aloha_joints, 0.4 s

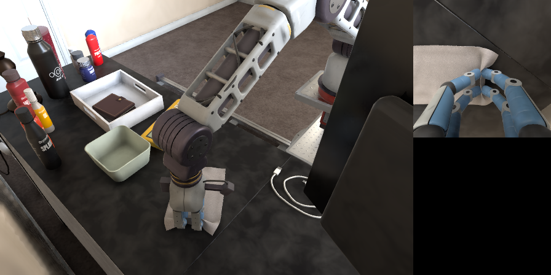R joints 4 53 66 0 60 -40, 1022 -47 16, 1 0 -100, 81 59 1, 0, tips 18 -8 147, 18 6 147, -18 5 147, -18 -9 147. Torso joints 317. Camera 1242 219 590, -53 -50 -69, -67 74 -3
[0.066, 0.933, 1.155, 0.000, 1.044, -0.698, 0.00, 0.018, -0.008, 0.147, 0.018, 0.006, 0.147, -0.018, 0.005, 0.147, -0.018, -0.009, 0.147, 0.317]

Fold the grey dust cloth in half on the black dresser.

[0.070, 0.900, 1.167, 0.001, 1.066, -0.702, 0.00, 0.018, 0.024, 0.126, 0.018, -0.037, 0.113, -0.018, -0.038, 0.113, -0.018, 0.035, 0.114, 0.317]
